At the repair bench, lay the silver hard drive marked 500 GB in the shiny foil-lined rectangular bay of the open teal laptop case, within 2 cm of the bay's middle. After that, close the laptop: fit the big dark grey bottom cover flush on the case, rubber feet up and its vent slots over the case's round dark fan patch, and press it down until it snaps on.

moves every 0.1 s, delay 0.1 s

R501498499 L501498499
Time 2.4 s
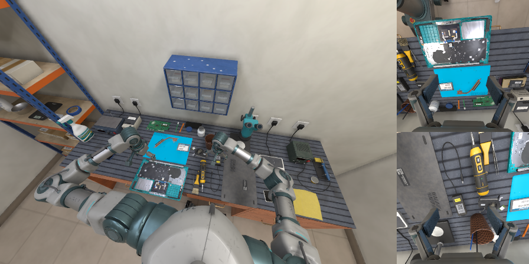C554 R531700345499600499404500529096e594653295 L428679334501600500405500530096e371634278

R500499498
R498499497500500502500
R494499496499501505500e500500500
R489499494498502508500e502499500 L500498498
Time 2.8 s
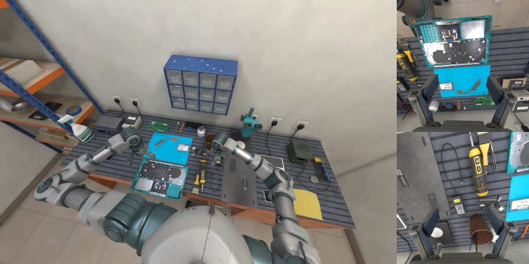C554 R530700344496600499405497530096e595653295 L428679335501600500405501530096e371634279

R484499491497502512500e503500499
R480498488496503515500e505501497
R476495486495504518500e506501496
R473491485493506521500e507502495
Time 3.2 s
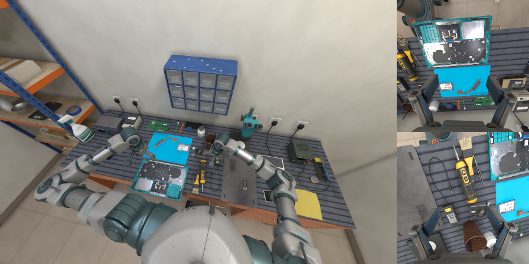C554 R521699340475597493409479535096e598654293 L428679334501600500405501530096e371634278

R470486484491508524500e508502495
R468481483489510526500e510502494
R467474483487513528500e511502493
R468467486485515530500e512503491
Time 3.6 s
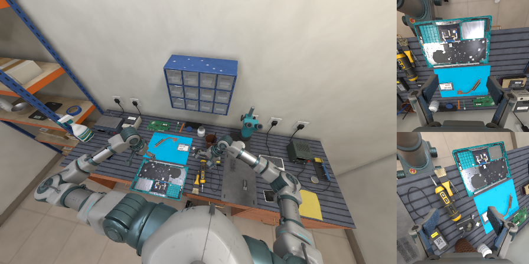C554 R507691333440579485428455553096e603654290 L428679334501600500405501530096e371634278

R472460490482517531500e512503490
R477453496479520532500e514503489
R484449504476523532500e514503489
R493449512473525532500e514504487
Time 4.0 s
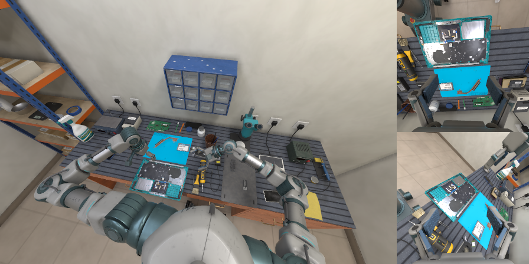C554 R497673332409540490471454584096e609654286 L428679334501600500405501530096e371634279

R503451521470528531500e515504486
R513456529467529530500e515503486
R523465536465530529500e515503485
R533478540462532526500e514504484
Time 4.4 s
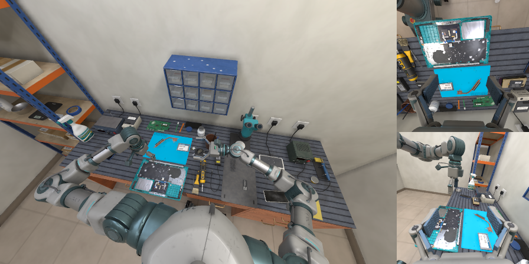C554 R501655345403501523523499597096e616654280 L428679335501600500405501530096e371634279

R541493541459532524500e513504484
R546507540457532523500
R547518538455532522500e508500491
R545526533454532521500e504499496
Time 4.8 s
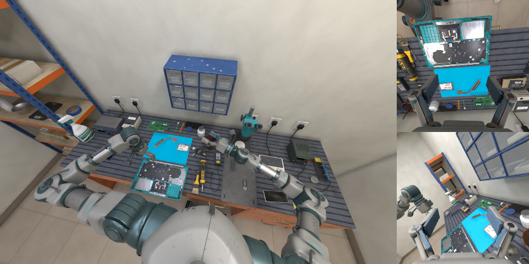C554 R519657363425501566551565557096e622654275 L427679335501600500405500530096e371634279

R542535523454531519500e502498499
R540542511455530516500e502497500
R537546498456529514500
R534547486457528511500
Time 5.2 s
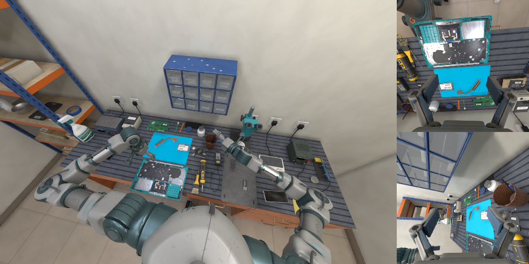C554 R536675369454538580539590480096e623653273 L427679335501600500405500530096e371634279

R531546475459526508500
R527542466461524506500
R524537460463522504500e502494502
R521530456466520501500e502493503
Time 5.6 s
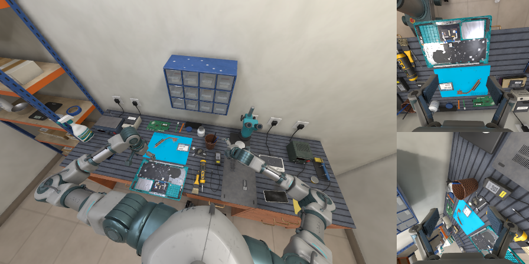C554 R548694356474577559513563423096e625652273 L427679335501600500405500530096e371635279

R518523454469517499500
R516517455472515498500
R514512458474513497500
R512507461477510496500
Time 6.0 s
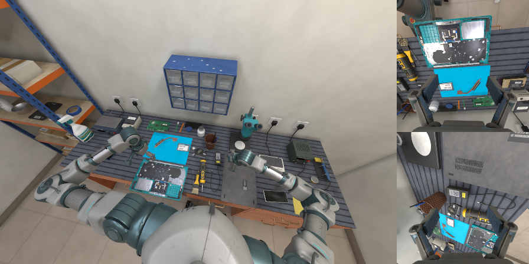C554 R555702337487596526494526404096e626650273 L427679335501600500405500530096e371635279

R510503466481508496500
R509501472485506497500
R507500478489504497500
R505499484492503498500
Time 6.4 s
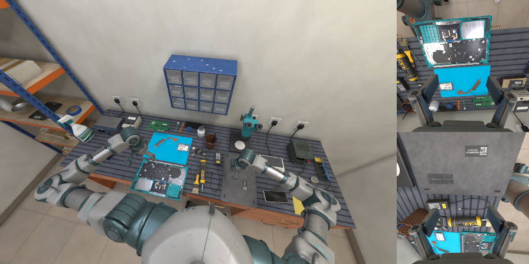C554 R559703325494600505485504401096e626649273 L427679335501600500405500530096e371635279

R503499491495502499500
hold
R500498498
hold
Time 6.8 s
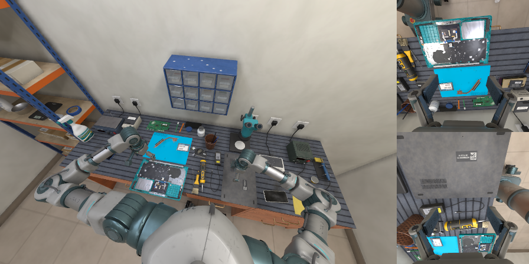C554 R560703323495600501483500401096e626649273 L427679335501600500405500530096e371634279

hold
R501499499
hold
hold
R501498498
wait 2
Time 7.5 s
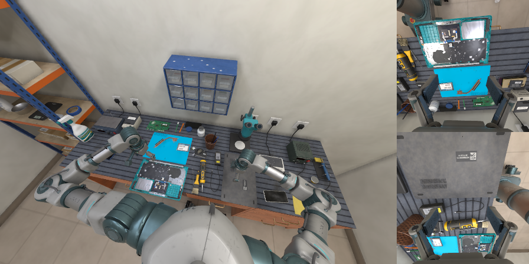C554 R560703323495600501483500401096e626649273 L427679335501600500405500530096e371634279

hold
R501499499 L501499499
L501500499
L500502501500501499500
L500505503499502497500e502506501
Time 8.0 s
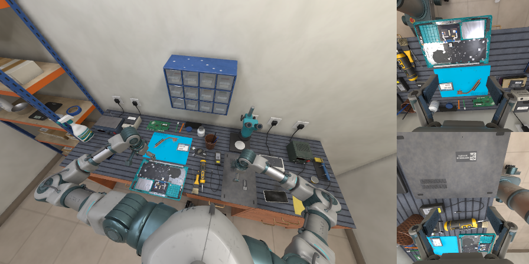C554 R560703323495600501483500401096e626649273 L427680335501600500405501530096e371634279

L501508505499503496500e504511502
L502511507499504496500e504512503
L504514508499505495500e505513504
L506517509499506494500e507517505
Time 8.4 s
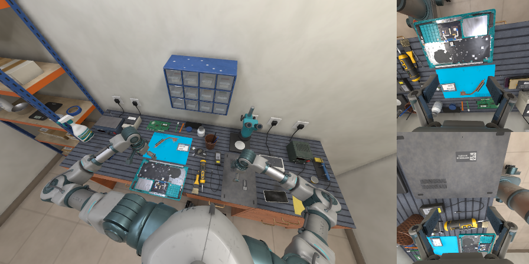C554 R560703323495600501483500401096e626649273 L428685339508600498407508536096e372640279

L508519511499508494500e509519508
L511522513499510493500e511521510
L516524515499511492500e513522513
L520525516500512493500
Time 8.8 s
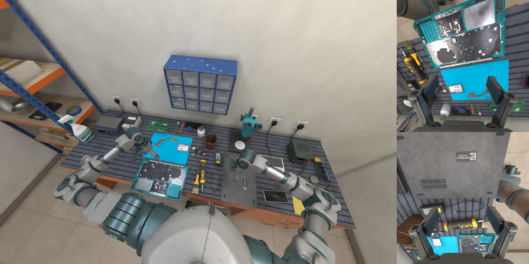C554 R560703323495600501483500401096e626649273 L432696345517598493414519548096e377649284

L524526517501514493500
L528525517501516493500e520520521
L531525518502518494500e522515526
L533523519503520495500e524512528
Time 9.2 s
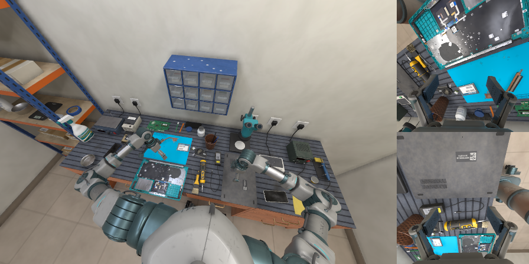C554 R560703323495600501483500401096e626649272 L444708353525596489431526567096e385657293

L535521520504521497500e526510530
L535517521505521498500e527505532
L534514521506521499500e528501532
L531510522507521501500e528497531
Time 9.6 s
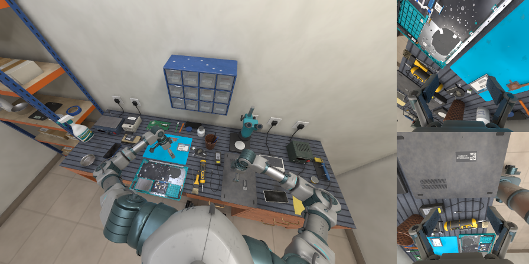C554 R560703323495600501483500401096e626649272 L458717363524596486456523587096e397660307

L527507522507522502500e528493531
L523504523507521504500e527490530
L519501523507519505500e525488527
L515498523507517505500e523486524
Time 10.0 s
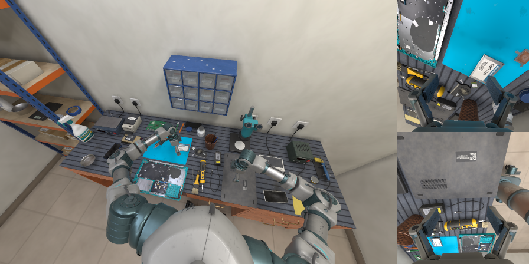C554 R560703322495600501483500401096e626649272 L468720373514598489485513598096e408656319

L511495522507516505500e520484521
L507493520507514506500e518486518
L505493518506511505500e515487514
L503493515505509504500e513489511
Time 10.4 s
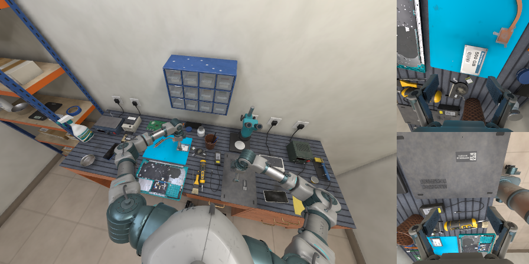C554 R559703322495600501483500401096e626649272 L471719382505600496506504600096e415649327

L501493512504507504500e511491509
L501495507503504503500e508495506
L501497502501502501500e505498503
L501497500
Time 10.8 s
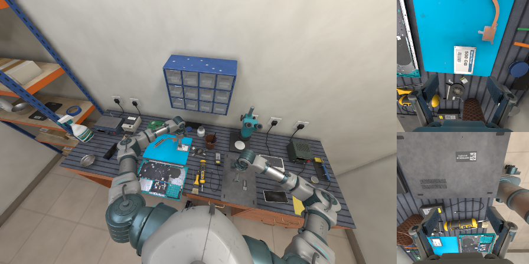C554 R559703322495600501483500401096e626649272 L471717386500600500513500599096e417646330

hold
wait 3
L500498498
L500497497
hold
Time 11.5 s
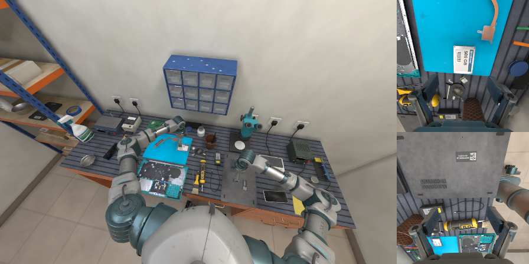C554 R559703322495600501483500401096e626649272 L471717386500600499514500599096e417646330

hold
R502499499500500500496 L501498499501500500497
R507501499 L501499499
R515503499500500500491 L500500498500500501493
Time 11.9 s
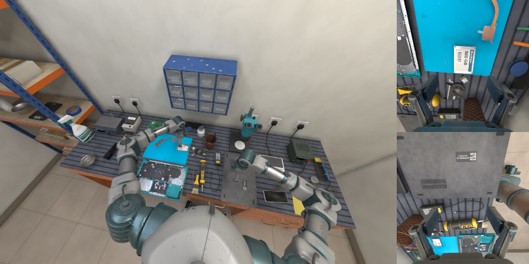C554 R560703322495600501483500401092e626649271 L472717386500600500514500599093e417646329

R526507500 L500502498
R537510500500500500496 L501503499500500500497
R548514501 L501505499
R554516501 L501506499
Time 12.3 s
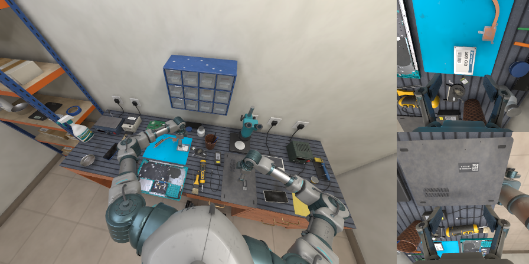C554 R573707323495600500483499401082e633648263 L472719386500600500513500599084e418647329

R555517501 L501508499
R552519501 L500510499
R547521501501500499500 L500515499
R539523501 L500519499
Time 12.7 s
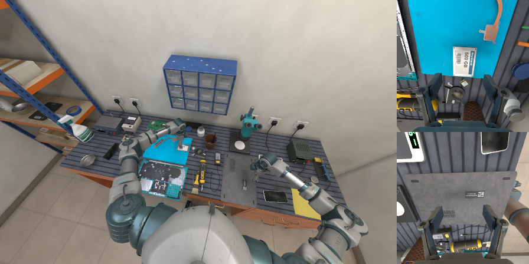C554 R596716325494600500483499401082e637647254 L471724386500600500514500599084e419650329

R530524501 L500521499
R522522500 L500521499501500500500
R514516500 L500516499
R508509500 L499509499
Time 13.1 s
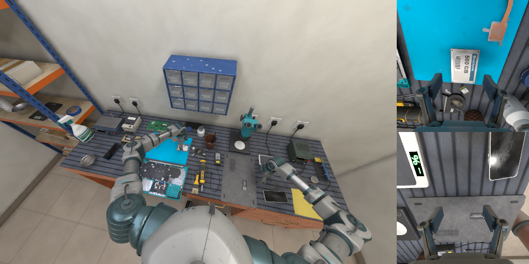C554 R608727325495600501483500401082e637649252 L471733386500600500514500599084e421654329

R503503499
hold
L500498499
hold
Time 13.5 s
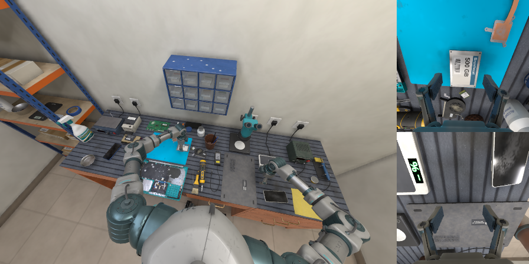C554 R609729326495600501483500401082e637650252 L471735386500600500514500599084e422654328

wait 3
R498498500e499497505
hold
R499498499
hold
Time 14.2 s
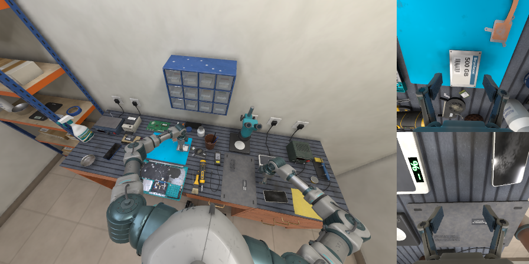C554 R609729326495600501483500401082e637649252 L471735386500600500513500599084e422654328

hold
L499500499
L499502500
L500503500
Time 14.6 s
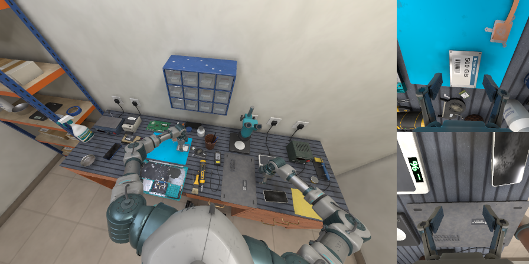C554 R609729326495600501483500401082e637649252 L471736387500600500513500599084e422655328

L500503500500501500500
L499504500
L498504500
L498503499
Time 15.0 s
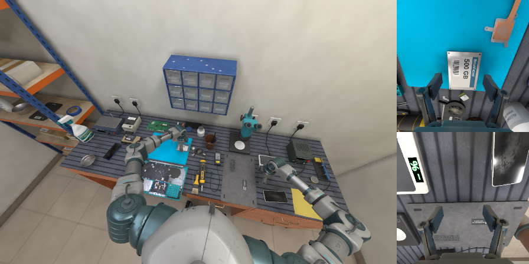C554 R609729326495600501483500401082e637649252 L471738387500600500514500599084e423656328

L499503499
L499504500
L499504500
L500503499
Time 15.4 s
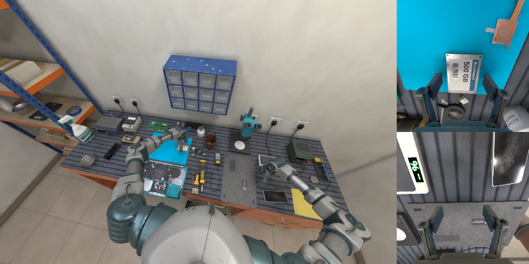C554 R609729326495600501483500401082e637649252 L471741387500600500514500599084e424657328

L500503499
L500503499
L499503499
L499502499
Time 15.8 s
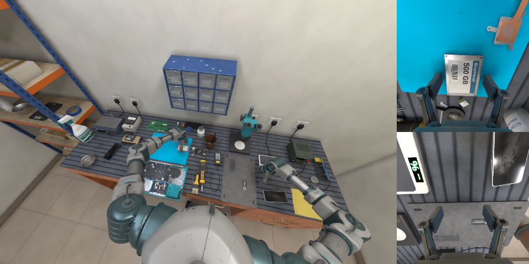C554 R609729326495600501483500401082e637649252 L471743387500600500514500599084e425657328

L499502499
L500501499
L500501499
L500503499
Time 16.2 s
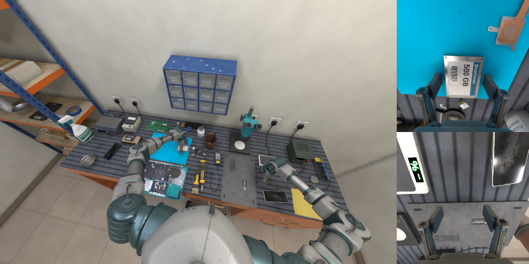C554 R609729326495600501483500401082e637649253 L471744387500600500514500599084e426658328

L500498499
hold
hold
hold
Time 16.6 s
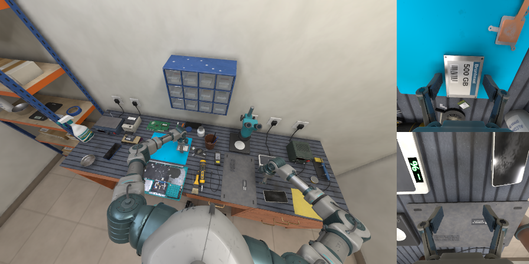C554 R609729326495600501483500401082e637649252 L471743387500600500514500599084e426658328

hold
hold
L499496499500501500495
L499494499500501500490
L499494499
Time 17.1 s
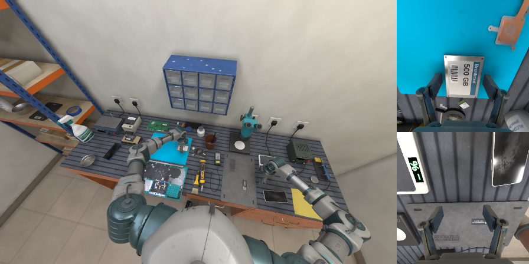C554 R609729326495600501483500401082e637649252 L471743387500600500515500599082e425658328

L500495499500500500487
hold
hold
hold
